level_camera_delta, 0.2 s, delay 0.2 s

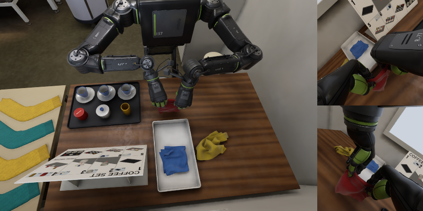R 32 666 344, 18 98 -10, 28 -15 -95, 0, tips 15 37 125, 23 49 125, 5 50 126, -12 47 122, -28 49 110. L 100 665 350, -5 95 31, 16 -29 94, 0, tips 17 -37 124, 23 -51 126, 4 -49 125, -12 -47 121, -28 -49 109. Base. Camera 802, 1 90 44, 100 -1 0

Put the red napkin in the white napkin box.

R498502496500500500500t503524490i497488495m500494497r500501500l500500500 L498502496500500500500t500480492i497512495m500506497r500500500l500500500 B500500500
